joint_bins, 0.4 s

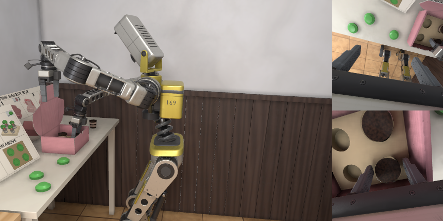R joints 74 32 -90 99 64 -80 72, 469 -106 51, 20 -1 -98, -3 -100 0, 63. L joints 118 38 -98 87 -68 101 -131, 466 189 336, 0 0 -100, 0 -100 0, 110. Torso joints 413. Base. Camera -85 1388 602, 3 -97 -24, -100 -4 4

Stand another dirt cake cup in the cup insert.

137 129 135 134 137 117 128 147 128 128 128 128 128 128 128 255 128 128 128 128
